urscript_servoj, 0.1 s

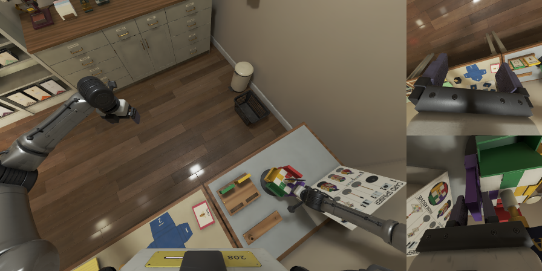R joints 0 73 -69 95 15 -32 -71, 205 -523 190, 20 -15 -97, 64 76 1, 30. L joints 52 55 -56 106 70 -97 43, 493 325 512, 0 0 -100, 0 -100 0, 94. Torso joints 741. Base. Camera 215 0 1054, 35 0 -94, 0 -100 0
servoj([-0.0002, 1.2672, -1.1992, 1.6528, 0.2556, -0.5515, -1.2354]) # right
rq_move(174) # right
servoj([0.9057, 0.9571, -0.9750, 1.8461, 1.2263, -1.6909, 0.7561]) # left
rq_move(0) # left
set_torso([0.741])
set_base([0.000, 0.000, 0.0000])

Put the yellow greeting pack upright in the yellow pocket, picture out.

servoj([-0.0039, 1.2783, -1.1975, 1.6676, 0.2535, -0.5554, -1.2296]) # right
set_base([0.000, 0.000, -0.0001])
